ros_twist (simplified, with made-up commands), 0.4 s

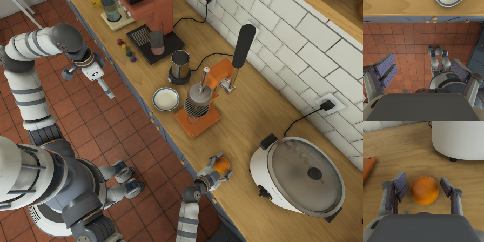R 576 -312 28, 87 0 -49, -6 -99 -12, 80. L 340 220 228, 0 0 -100, 0 -100 0, 120. Camera 366 -233 806, 21 25 -94, 80 -59 3

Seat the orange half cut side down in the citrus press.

right_twist: {linear: {x: 0.002, y: 0.000, z: -0.002}, angular: {x: 0.00, y: -0.02, z: 0.00}}
right_gripper: {position: 0.060}
left_twist: {linear: {x: 0.000, y: 0.000, z: 0.000}, angular: {x: 0.00, y: 0.00, z: 0.00}}
left_gripper: {position: 0.120}
